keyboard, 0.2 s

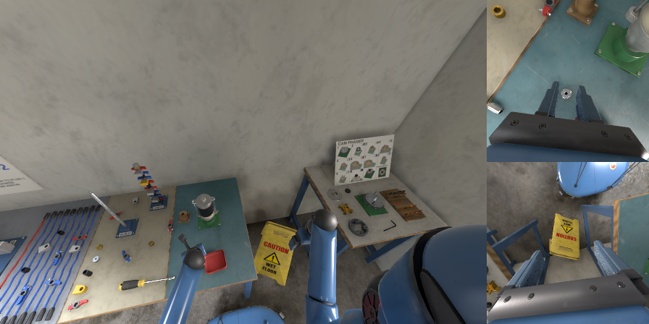R 251 760 276, -6 100 2, -99 -6 -15, 94. L -240 894 299, -27 85 46, 86 0 51, 34. Base. Camera 939, 0 70 71, 100 0 0

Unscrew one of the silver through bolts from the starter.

R> a42 f1 w21 i1 e5 j10 L> d10 r34 w11 i1 e2 x13
